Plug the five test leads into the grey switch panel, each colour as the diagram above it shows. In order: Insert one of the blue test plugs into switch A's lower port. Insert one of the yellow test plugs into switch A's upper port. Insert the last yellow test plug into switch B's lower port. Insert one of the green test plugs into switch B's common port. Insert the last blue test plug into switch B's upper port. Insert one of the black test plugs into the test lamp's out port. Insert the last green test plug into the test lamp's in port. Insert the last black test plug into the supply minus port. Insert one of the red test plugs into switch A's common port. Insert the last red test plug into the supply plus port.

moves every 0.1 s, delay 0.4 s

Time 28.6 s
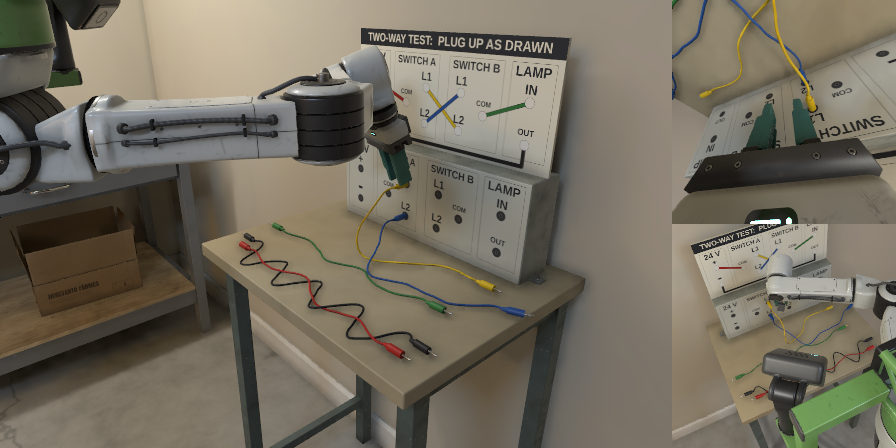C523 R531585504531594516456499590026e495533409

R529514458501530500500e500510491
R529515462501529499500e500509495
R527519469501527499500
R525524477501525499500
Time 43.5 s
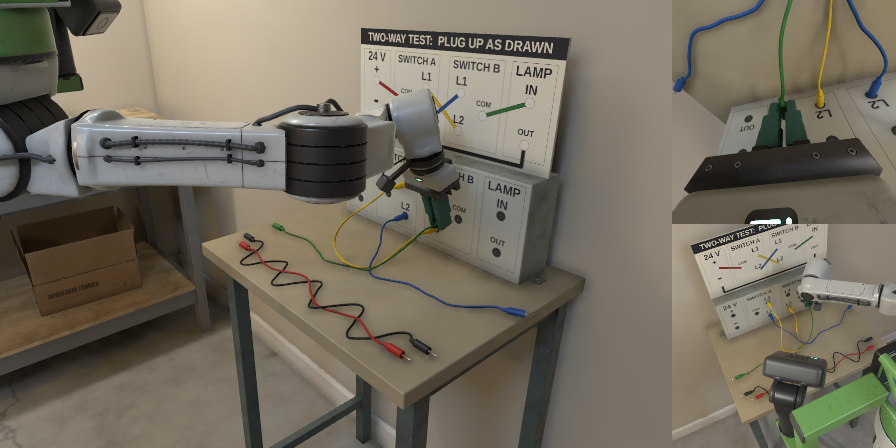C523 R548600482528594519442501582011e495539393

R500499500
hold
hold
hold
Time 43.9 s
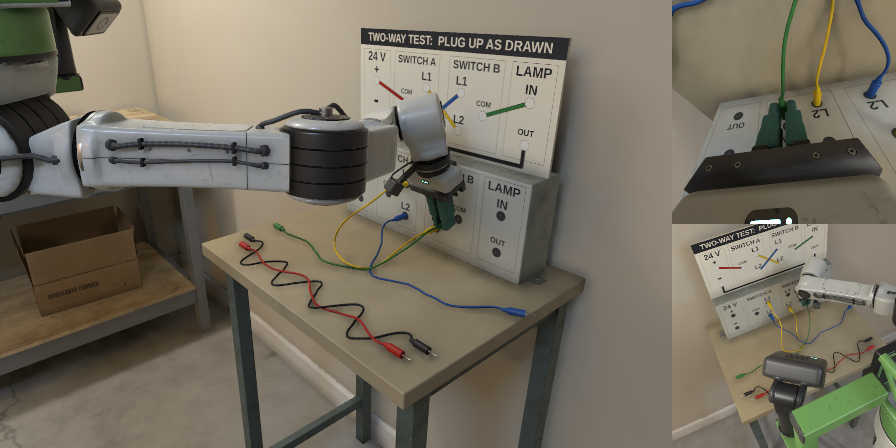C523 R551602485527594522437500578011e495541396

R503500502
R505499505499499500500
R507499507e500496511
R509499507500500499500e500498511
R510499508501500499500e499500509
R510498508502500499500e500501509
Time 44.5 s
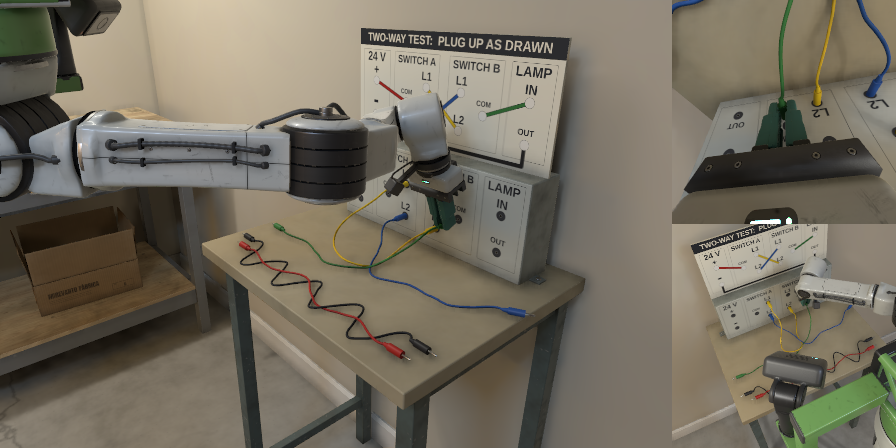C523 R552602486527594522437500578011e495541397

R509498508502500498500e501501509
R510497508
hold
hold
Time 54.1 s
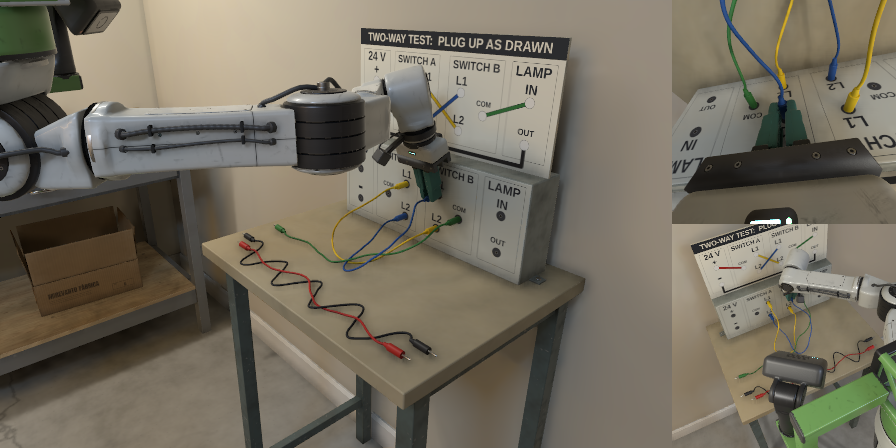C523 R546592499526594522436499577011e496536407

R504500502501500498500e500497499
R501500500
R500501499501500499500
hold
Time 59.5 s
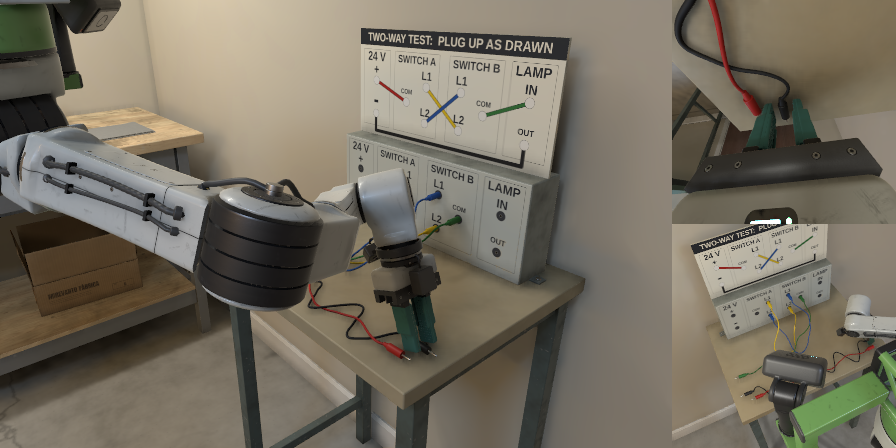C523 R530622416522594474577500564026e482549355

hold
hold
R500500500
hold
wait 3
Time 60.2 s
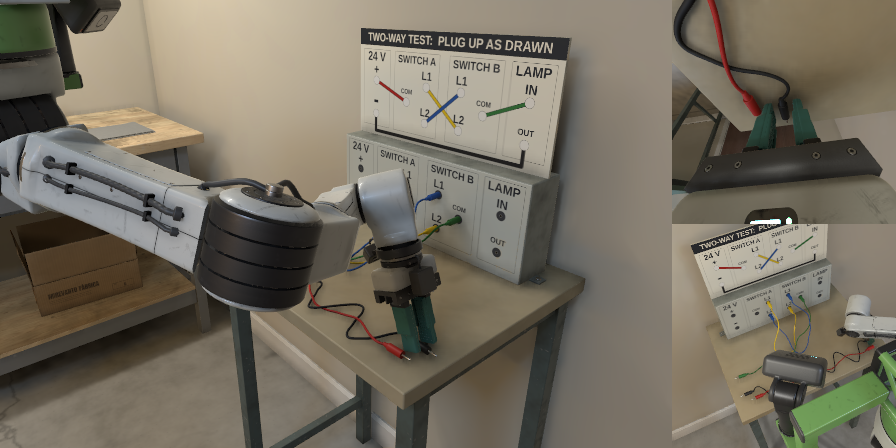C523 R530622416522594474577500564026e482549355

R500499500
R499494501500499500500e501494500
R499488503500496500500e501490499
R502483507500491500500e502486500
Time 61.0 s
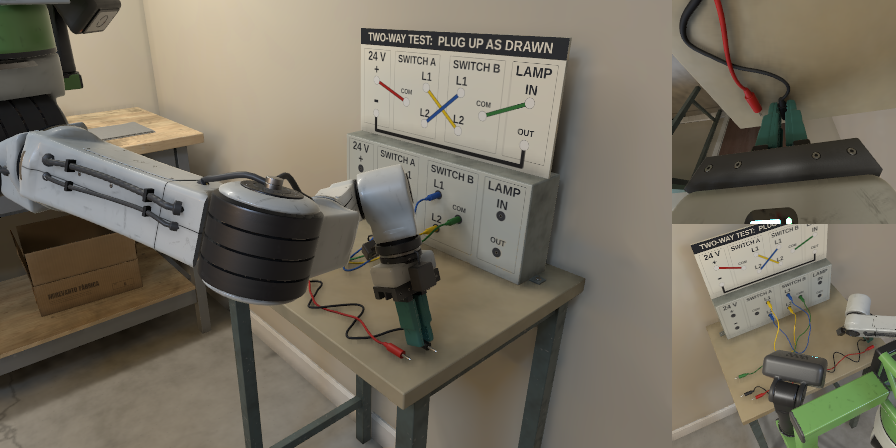C523 R530620417522594474575500566011e482547355

R526492531500470500500e510490517
R526494533500469500500e509493518
R525495533501470500500e508497517
R524494533501470500500e508496518
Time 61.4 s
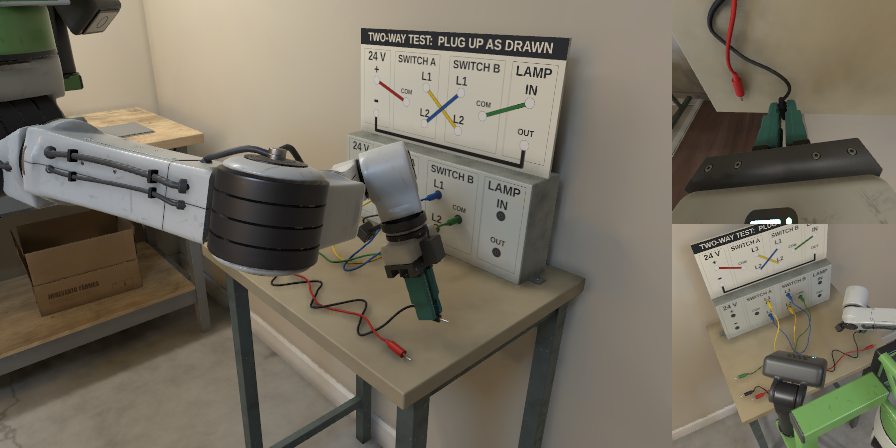C523 R536612425529594482553500585011e484541357

R523497534500469500500e509499521
R523495534500469500500e509498523
R522497533500470500500e509500525
R521499532501472500500e507504524
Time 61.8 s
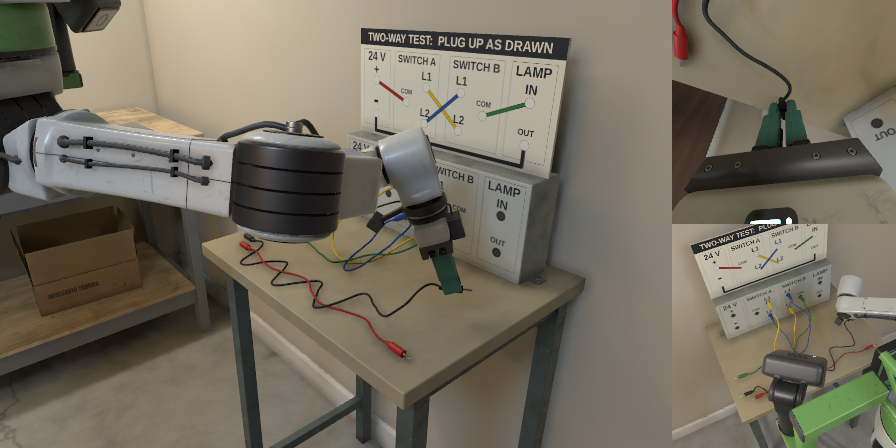C523 R547609439534594496510500599011e488538365

R519502530501475500500e506505525
R517506525500480500500e506506527
R515507520500486499500
R510508513500493499500
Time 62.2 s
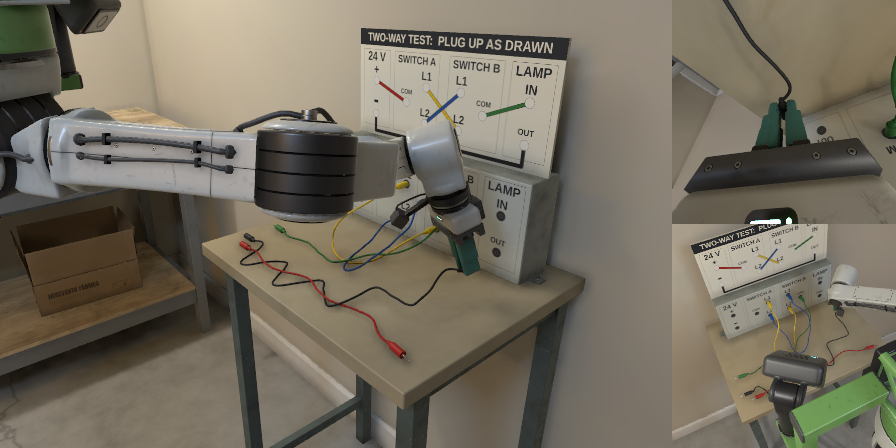C523 R557608454532594511465500594011e492537375

R507504508500497500500
R504500504
hold
hold
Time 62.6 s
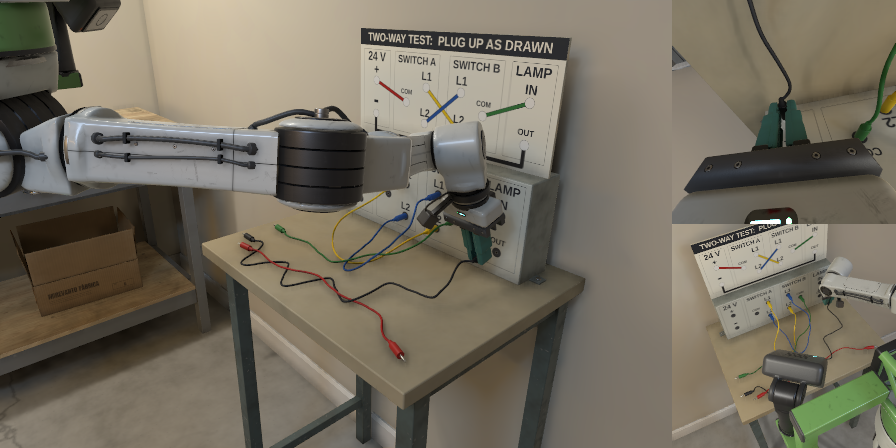C523 R564610465527594521439500579011e494540387

hold
R503499501500499499500
R505499503
R507499506
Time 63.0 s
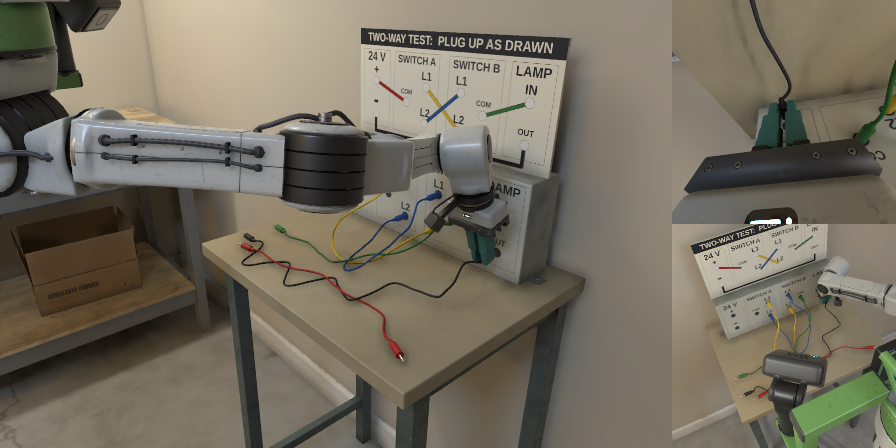C523 R566611467526594522437500578011e495541390

R508499507
R509499508500500499500
R510498508501500498500
R510498508
R509498507
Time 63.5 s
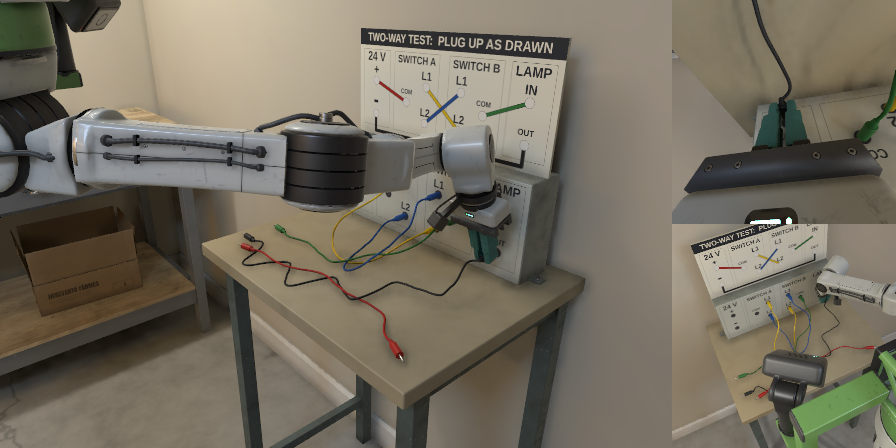C523 R568611469527594522436500577011e495542393

R508498507502500497500
R507498505
R503499502501500498500
R500500500500500499500
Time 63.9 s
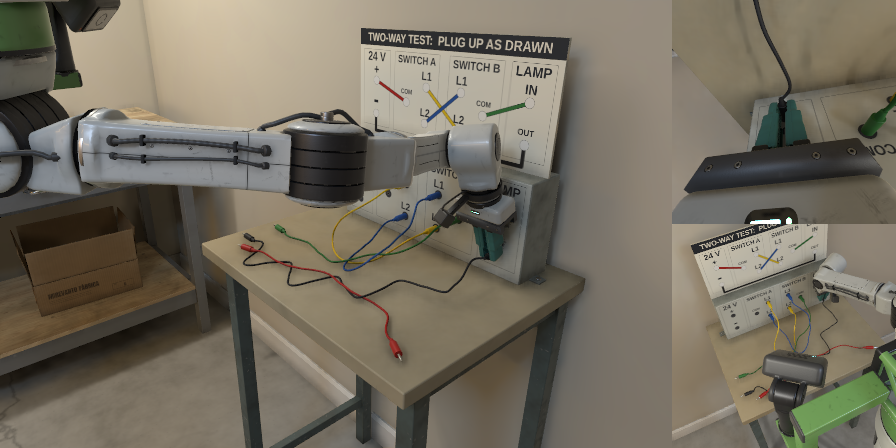C523 R571611471526594522436500577011e495543398

R500500500
R500500500
hold
hold
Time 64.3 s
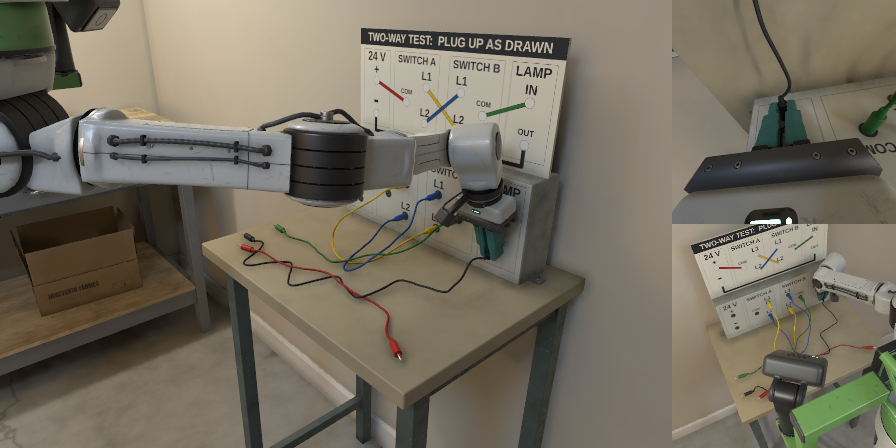C523 R571611471526594521436500577011e495543398

R500500500500500500515
hold
hold
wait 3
R498498499500499500500
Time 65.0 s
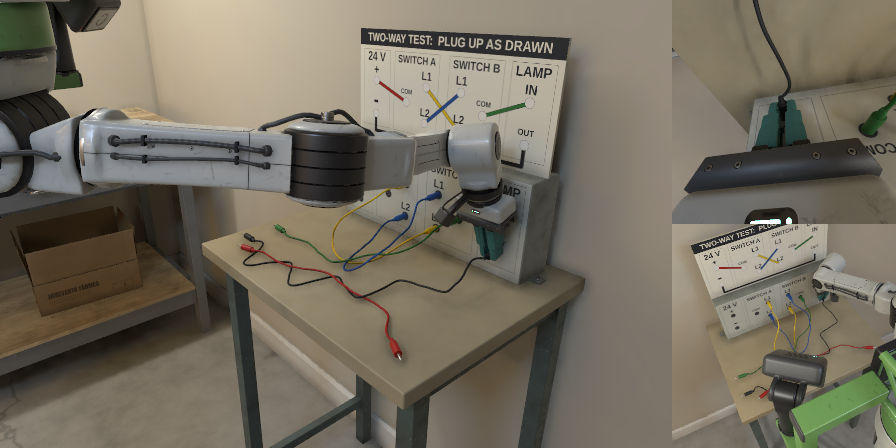C523 R571611471527594521436501577011e495543398

R496494497e500493493
R492486494500497500500e499488485
R488477490500495500500e499484479
R484468488500491500500e497480473
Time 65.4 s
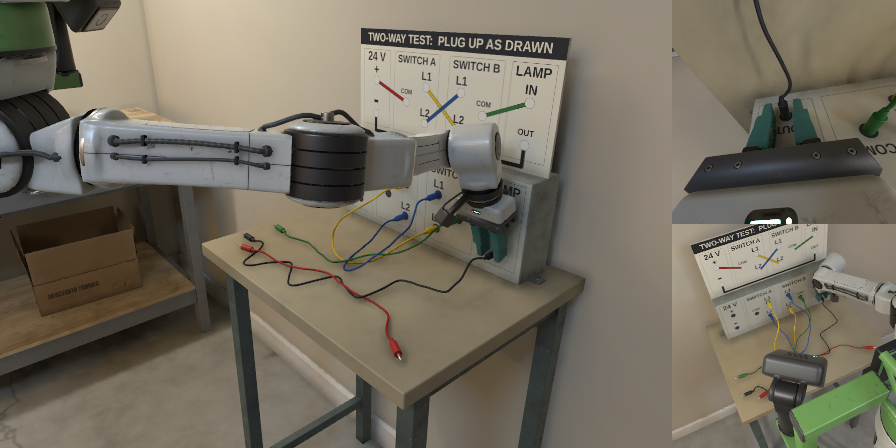C523 R571611471527594521436501577026e495543398

R481460488500488500500e496476473
R477462493500485501500e494479475
R472468500500483501500e495483481
R466479511500482501500e496487488
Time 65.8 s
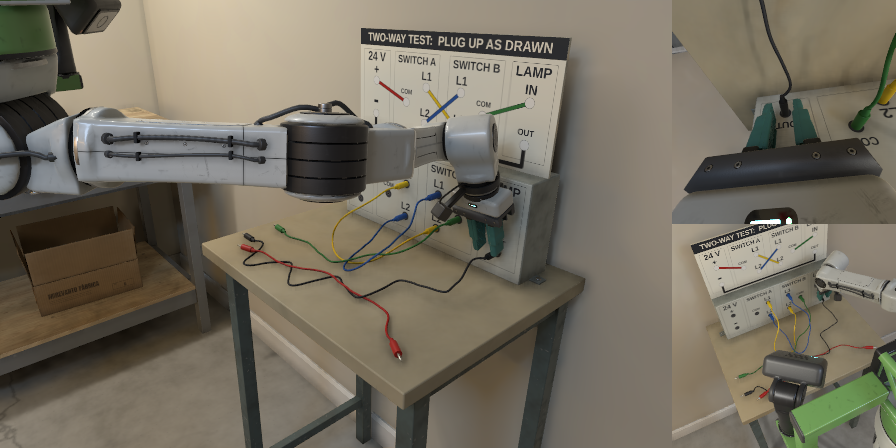C523 R568605468526594522433501574026e495538392

R460492521500483501500e498494495
R455501528500483501500
R454504530500483500500
R453505531500482500500e502503507
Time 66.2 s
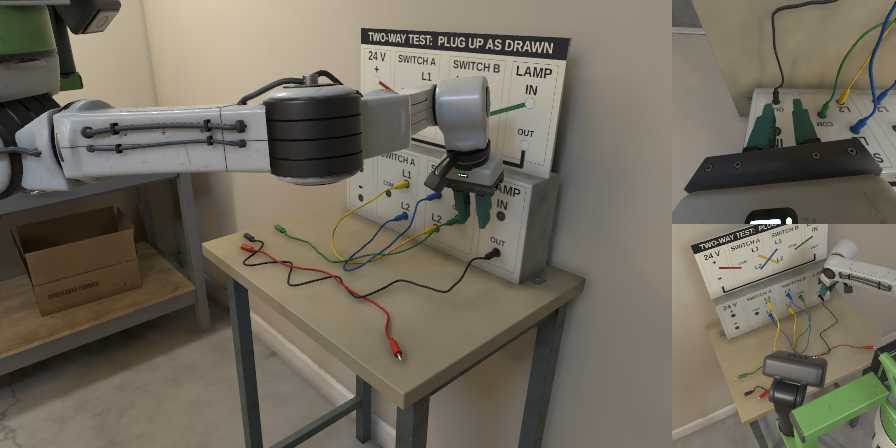C523 R558590465521594527419501558026e493529381

R453505531500482501500e503501512
R453505531500483501500e503501514
R453506531500483500500e503502516
R453505531500483500500e504504521
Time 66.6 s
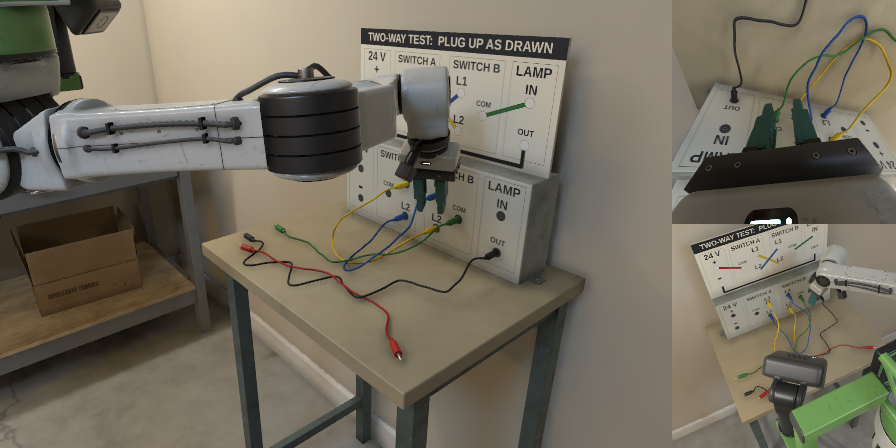C523 R539589476513594532407501536026e493529380

R454505531500483501500e504505523
R454505531500483501500e503503524
R453506530500482500500e502503526
R453505530500483500500e502506529
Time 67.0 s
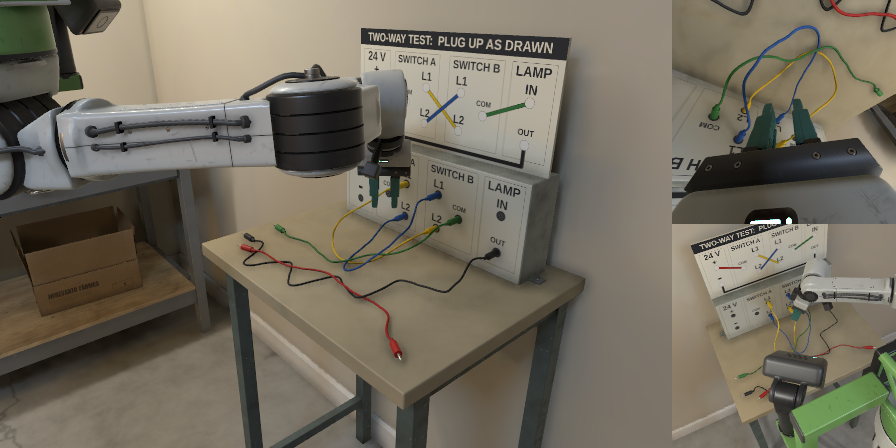C523 R519591489504594534400501510026e494529386

R453504531500483500500e501505532
R454505531500483500500e499503535
R454507530500483501500e498505536
R458507529500483501500e497508534
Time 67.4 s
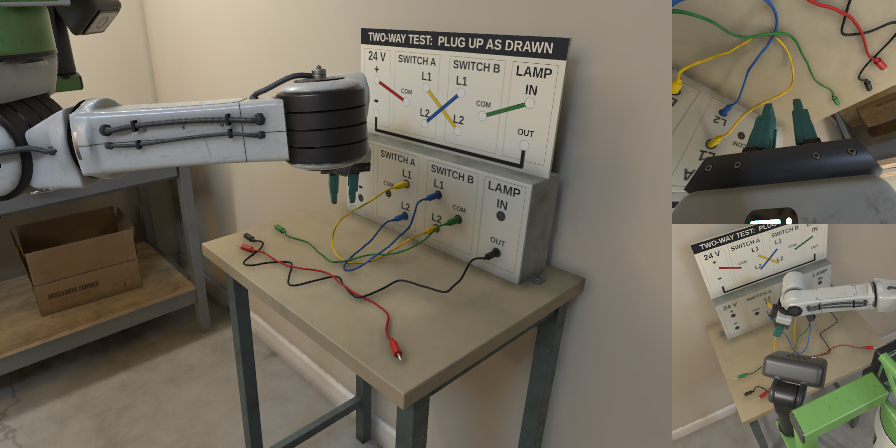C523 R498594502495594533401500484026e495531397

R465514526500484500500e495510534
R474525522500486500500
R483529519501488500500
R490528515501491500500
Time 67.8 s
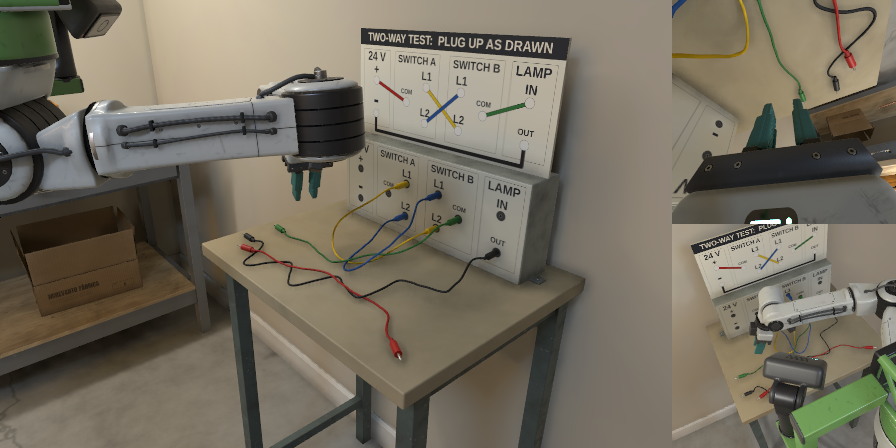C523 R480596514488594531407500462026e495533412

R495523511500494500500
R499515506500496500500e497505510
R499507502e499501504
R500501500
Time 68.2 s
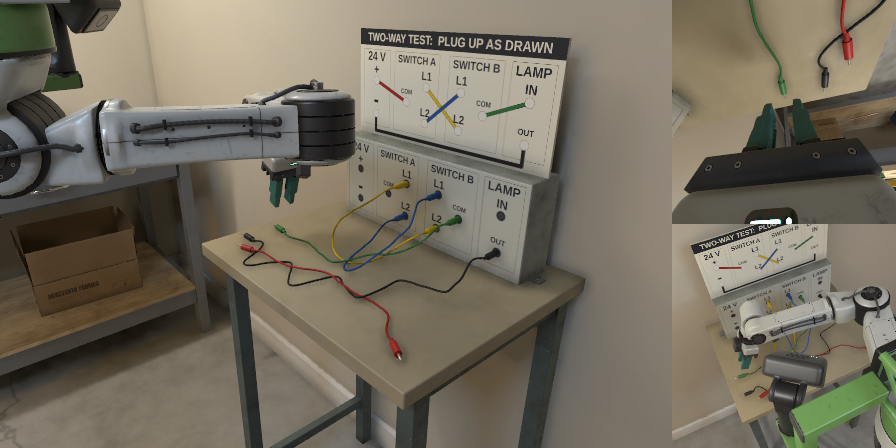C523 R466605526480594527420500440026e493539425

hold
hold
hold
hold
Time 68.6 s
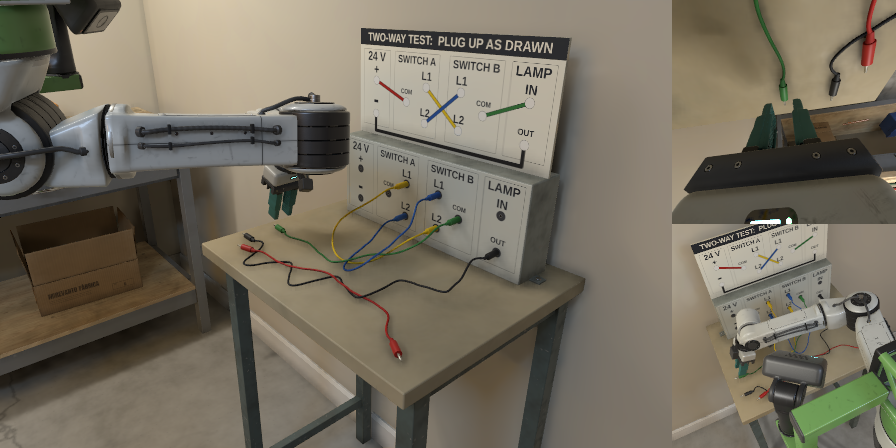C523 R464613529478594526424500435026e491543429

hold
R500509499500503500500
R500518498500506500500
R500521498500506500500
R500517499501504500500
R499512500500503500500
R500505501500501500500
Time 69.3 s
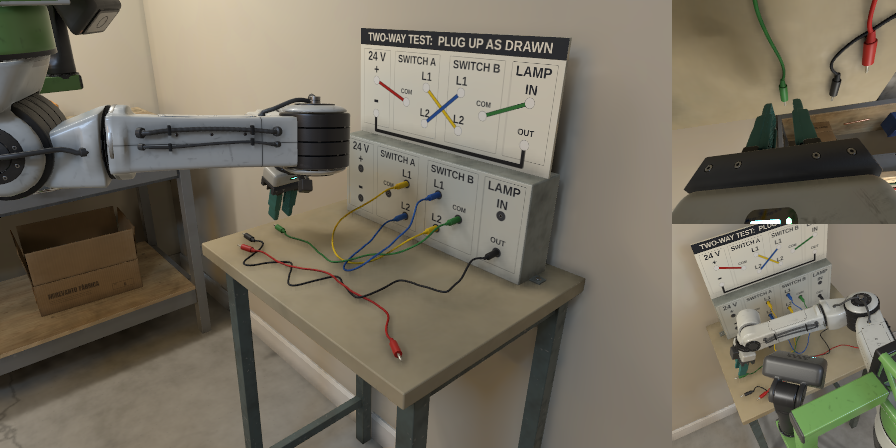C523 R464614529479594526423500436026e491544429

hold
hold
hold
R499500499500500500474
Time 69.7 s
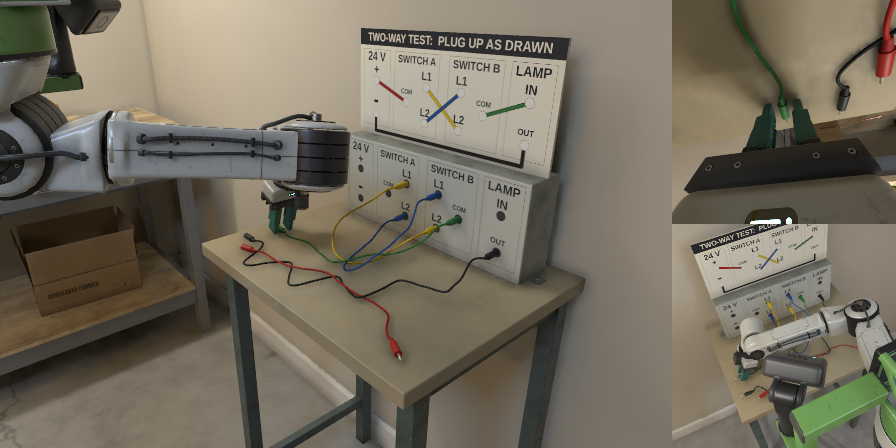C523 R464622528480594528419500442026e491549428

hold
hold
hold
hold
hold
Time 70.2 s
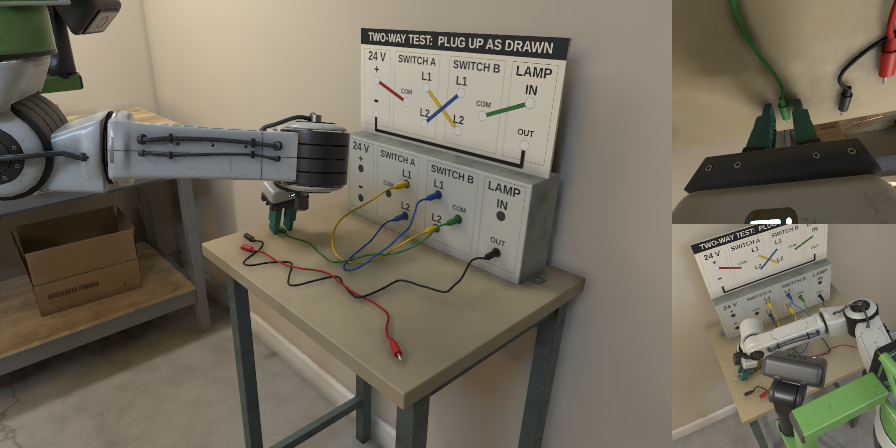C523 R464622528480594528419500442026e491550428

hold
hold
R502494499500502500500
R505484496500505500500e503489495
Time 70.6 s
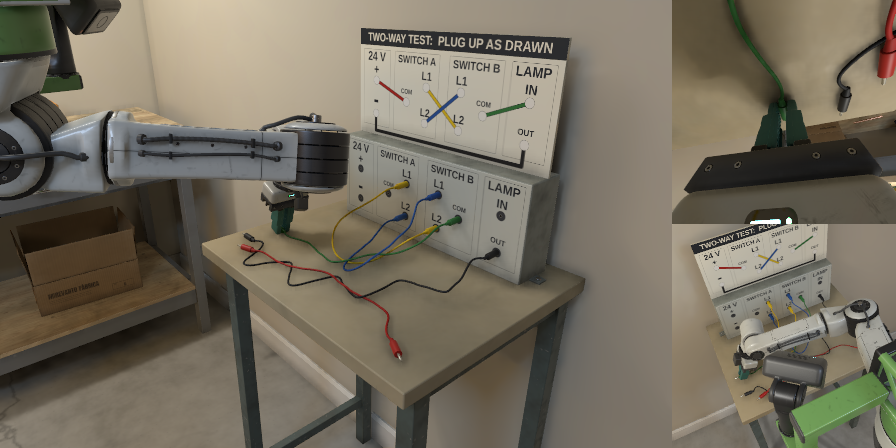C523 R464622528480594528419500442012e491550428

R511474492500509500500e505483488
R519468488500513500500e507479480
R528467483500515500500
R535468480500517500500
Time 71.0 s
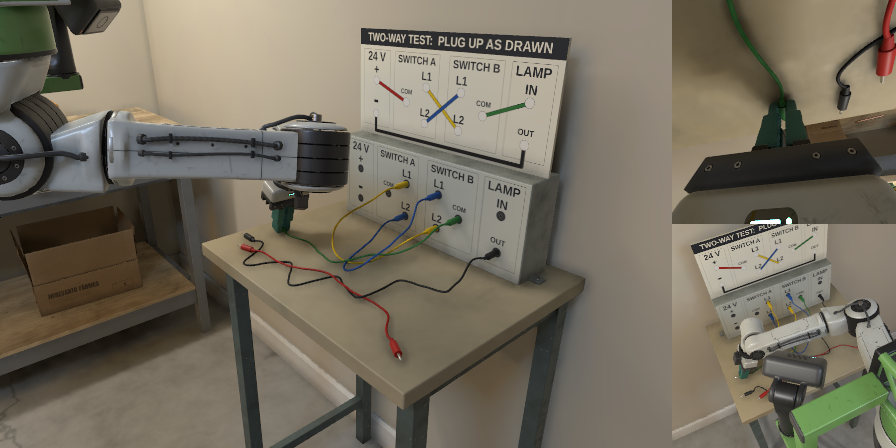C523 R465620528481594528417500444011e491549428

R539469477500519500500
R540472476500519500500
R542476474500519500500e502482470
R543482472500519500500e501484470
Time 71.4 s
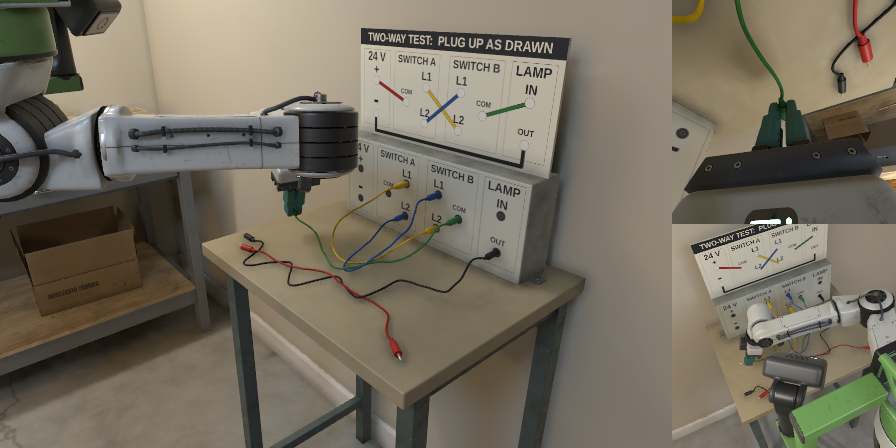C523 R475607522487594532408500461011e494541420

R544487470500519500500e500490472
R545491469500519500500e499494473
R545493467500519499500e498495473
R545493467500519499500e497493474
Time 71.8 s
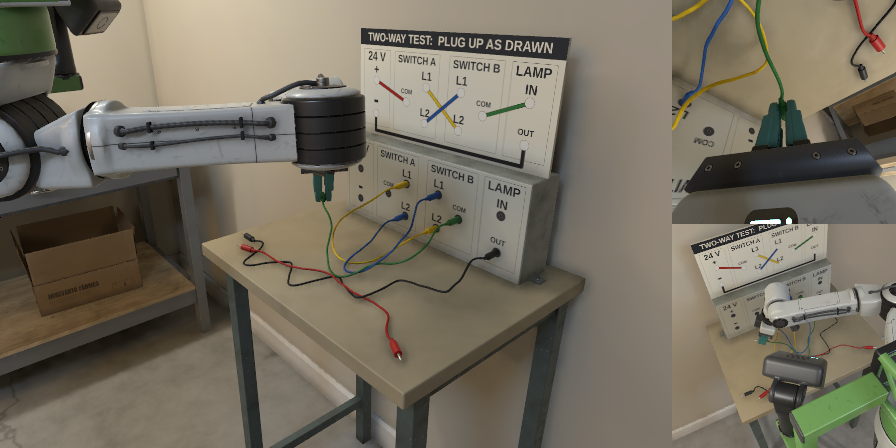C523 R493596511496594534401500489011e496534407

R545493467500519500500
R545493467499519500500
R545493467499519500500e497496484
R545493467500519500500e497494486
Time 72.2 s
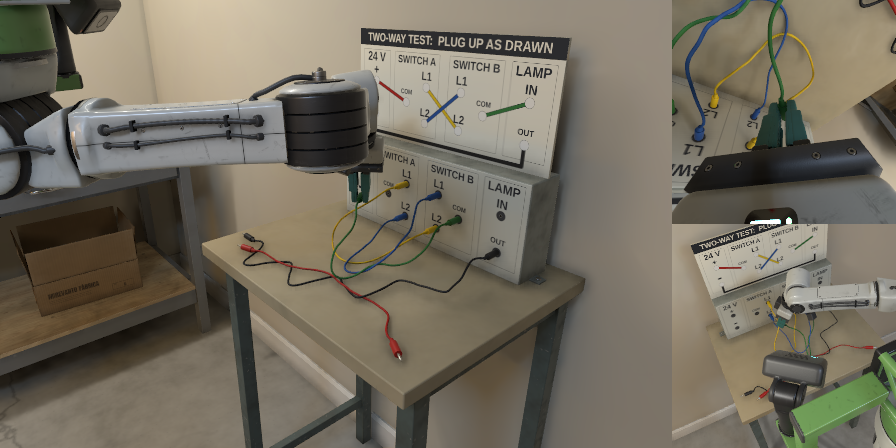C523 R512592498506594534402500518011e495531394

R545494466500519500500e497494488
R544495467500519499500
R544497470500518499500
R543502474500516500500
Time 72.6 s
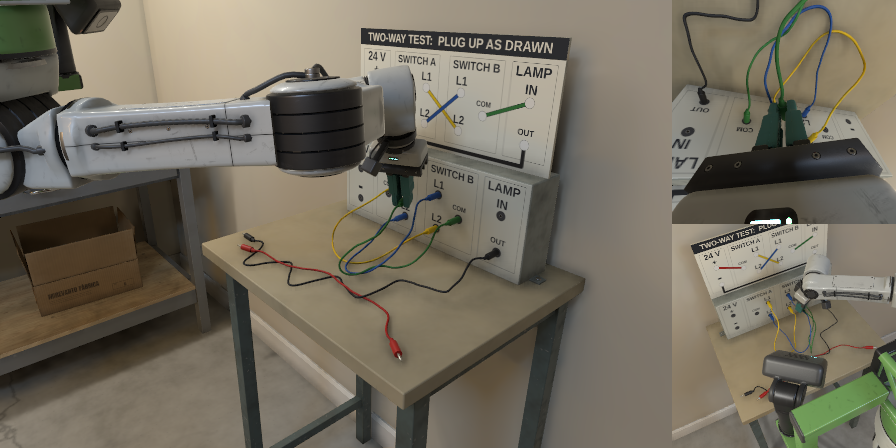C523 R532589484515594530411500545011e494529385

R538507482500513500500e502504508
R531510490500510499500
R524509497499507499500
R515507502
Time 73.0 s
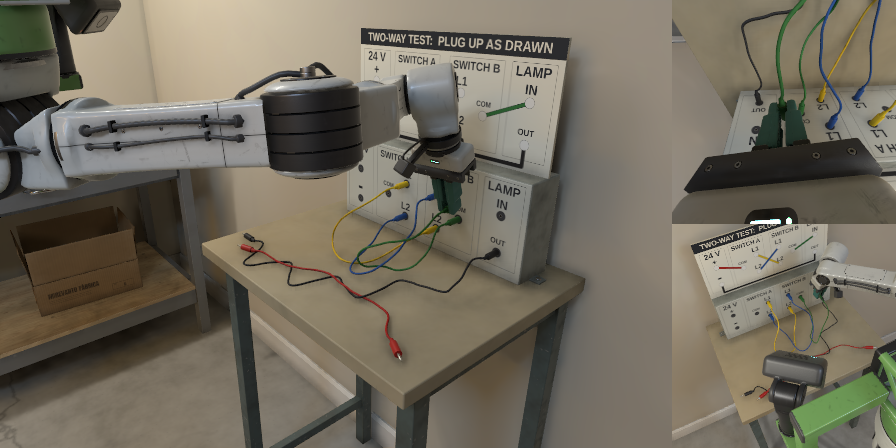C523 R552588470523594525426500568011e493528381

R508503503
hold
hold
hold
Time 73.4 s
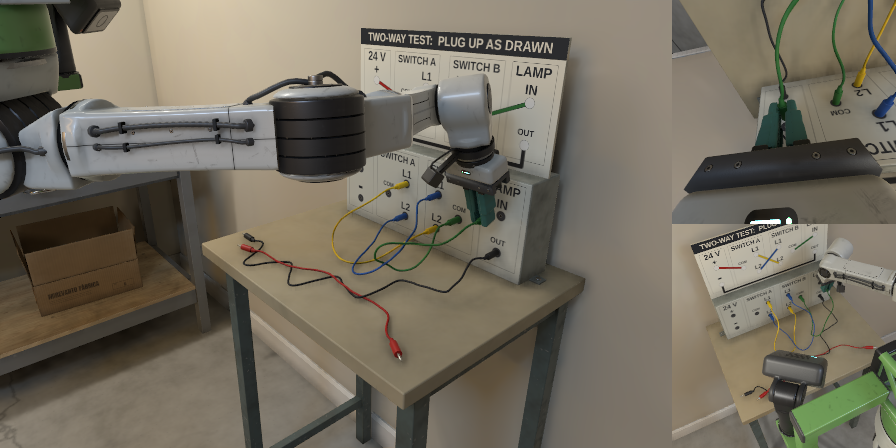C523 R565592466526594521436500577011e494531386

R502500502
R505500504501501500500
R507499507
R508498508501500499500
R510499508
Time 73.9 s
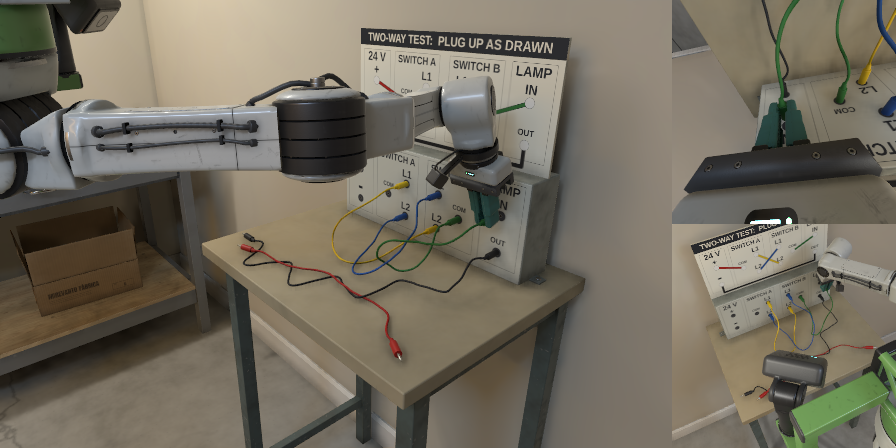C523 R566592467526594521436500577011e495532389

R510498509501499498500
R509498508501500498500
R510497508502500497500
R509497508
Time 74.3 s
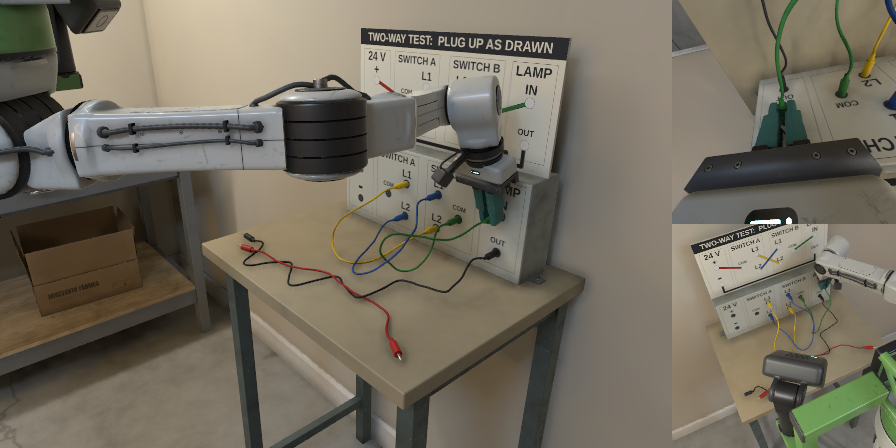C523 R569592469526594522437500578011e495533392

R505498505
R502499502502500498500
R499499500501500499500e500497496
R498500500500500500500
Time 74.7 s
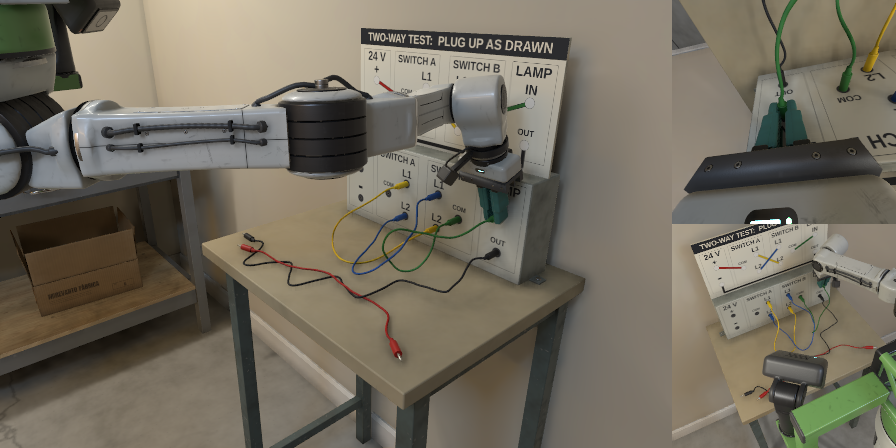C523 R571592471526594521437500577011e495533397

hold
hold
R499500500500499500515
hold
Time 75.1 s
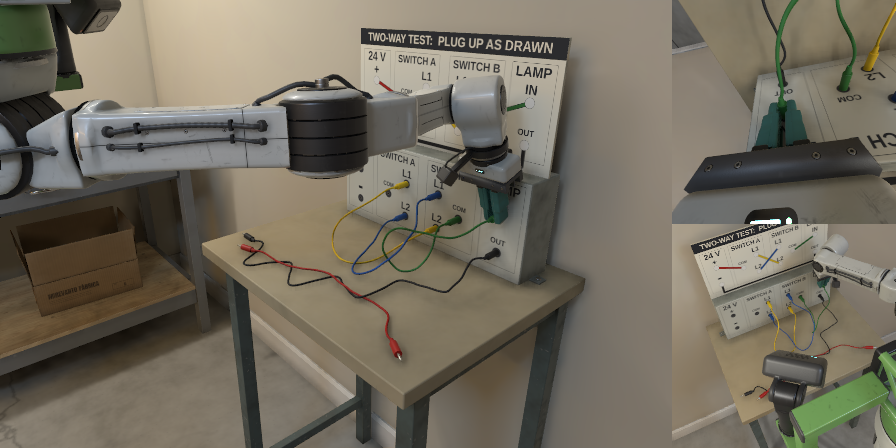C523 R571592471527594522437500578011e496533396

hold
R498499500500500501500
R499499500
hold
R497497498500499500500
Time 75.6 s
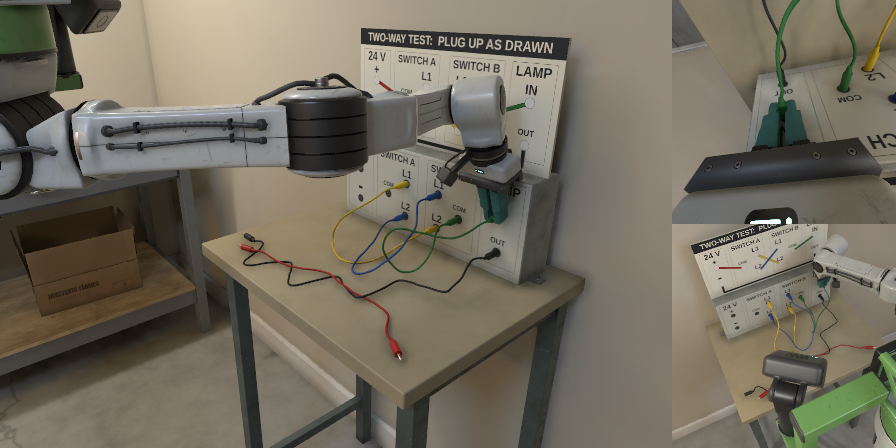C523 R571592471527594522437500577011e496533396

R491491496500498500500
R483485497500495500500
R474484502500491500500
R465487511500487500500e497489484
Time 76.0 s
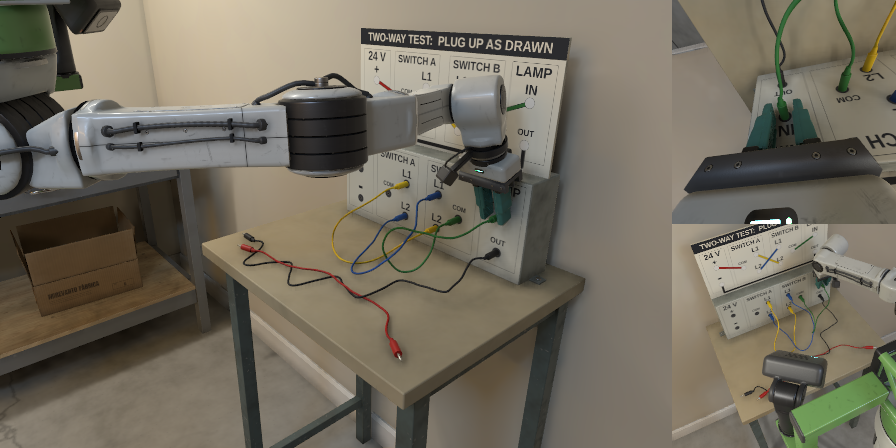C523 R571592471526594522437500577026e495533396

R458490520500484500500e498491490
R453494524500482500500e498494492
R450498524500481500500e499497495
R449501522500481501500e499499496
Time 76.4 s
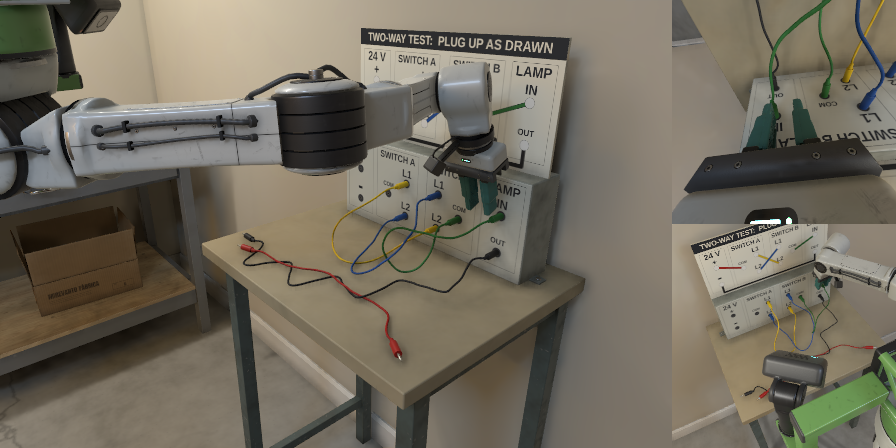C523 R564587471525594524431500572026e495530389

R448504520500481501500e500502498
R447505519500481500500e500503498
R446506519500480500500e501503503
R447507519500480501500e501503504
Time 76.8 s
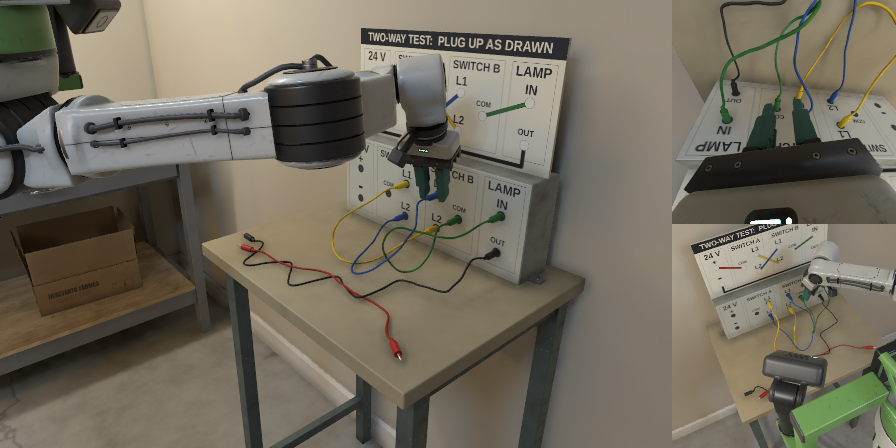C523 R541585481517594530413500549026e494527385

R447507518500481501500e502505509
R447506518500481501500e502504510
R446506518500481500500e502503512
R446506518500481500500e503505516
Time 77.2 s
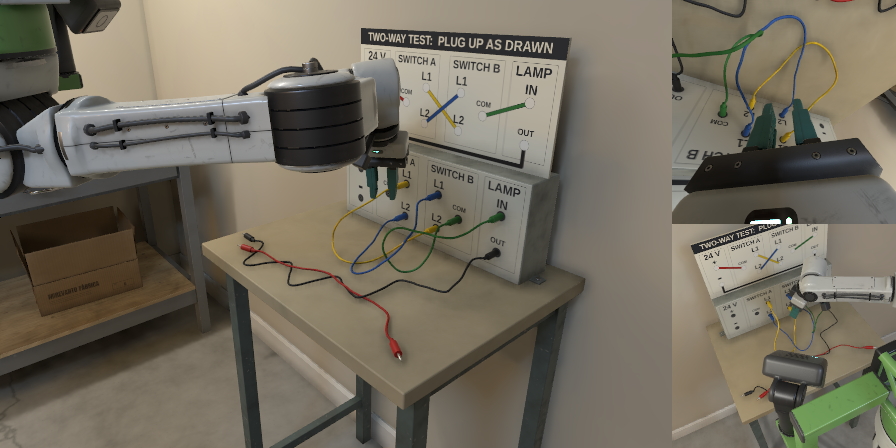C523 R521586488509594533403501525026e494528385

R447506517500481500500e503506519
R448506517500481500500e502502523
R447508517500480501500
R447506517500480501500
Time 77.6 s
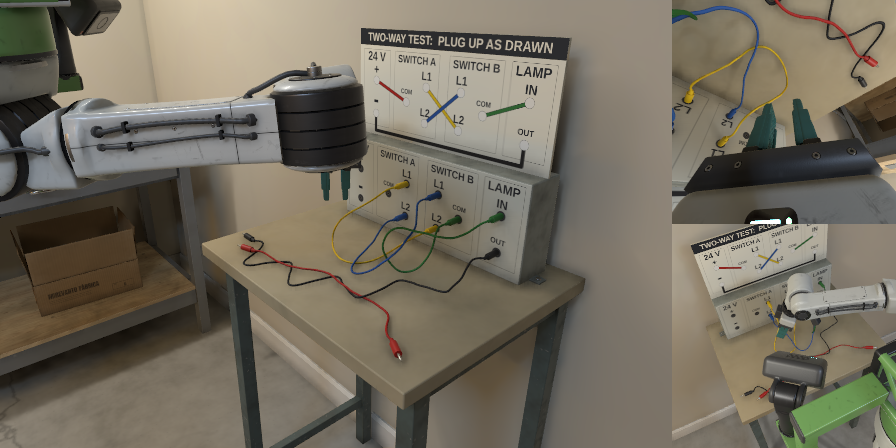C523 R494590497498594534400501493026e495529389

R448507517500481500500
R454511517500482500500e499505532
R463518517500483500500
R474525516500485500500
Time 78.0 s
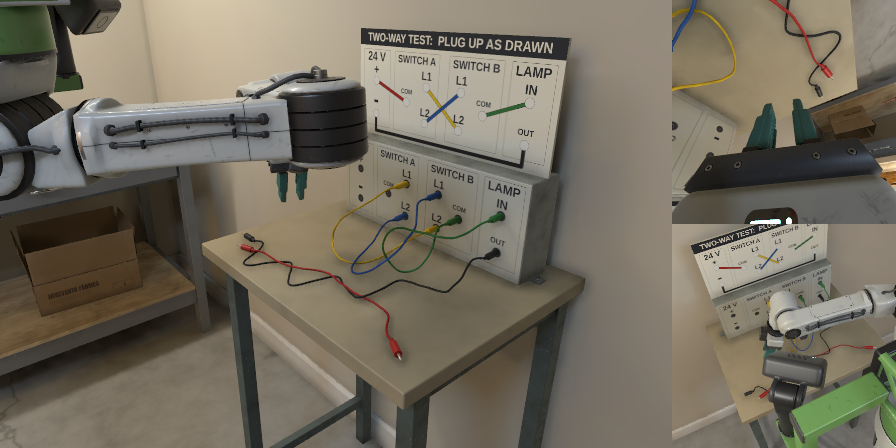C523 R471593504488594532407500464026e496531399

R484532515500487501500
R492531512500490501500
R496524509500493500500
R498515505500496500500e498505508
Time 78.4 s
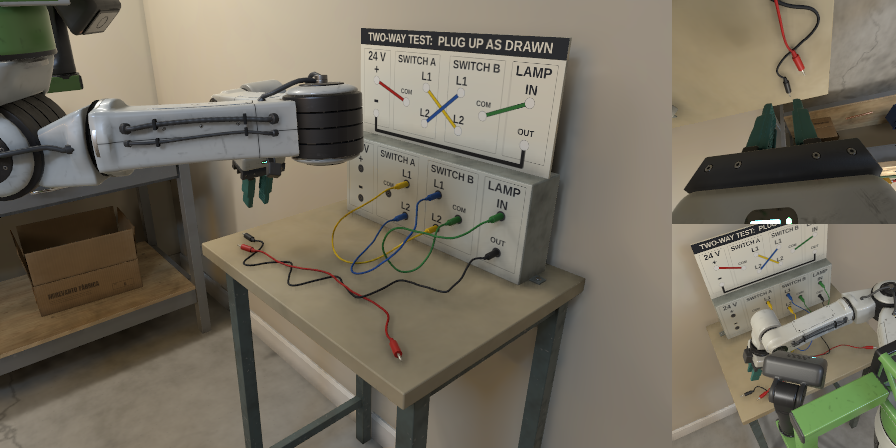C523 R453599511480594528419501441026e495534413

R500507502500498500500e499501504
hold
hold
hold
